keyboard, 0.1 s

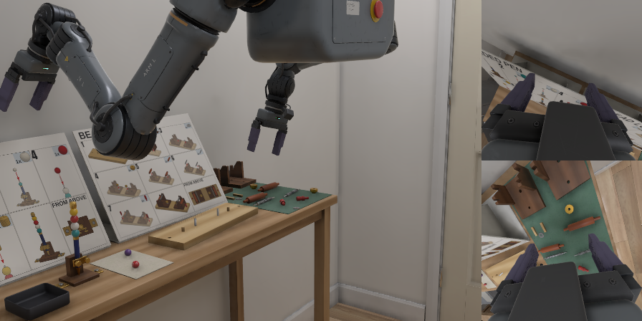R 66 325 1776, -27 96 -3, 77 24 59, 94. L -506 119 1300, -51 85 13, 38 9 92, 94. Base. Camera 464, 0 20 98, 100 2 0

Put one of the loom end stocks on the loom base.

R> a17 f6 w2 i1 q1
